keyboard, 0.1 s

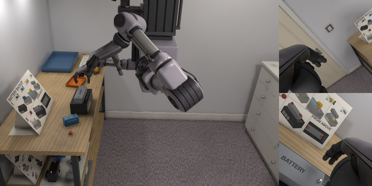R -381 913 1738, 0 100 1, -100 0 1, 72, tips 15 4 124, 24 90 125, 5 90 125, -11 40 66, -27 38 59. L -115 456 955, 0 100 0, 100 0 1, 96, tips 15 12 123, 26 -105 124, 5 -106 125, -16 -106 122, -40 -102 103. Base. Camera 1099, 2 50 87, 100 -4 0

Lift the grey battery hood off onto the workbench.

R> a2 s17 x1
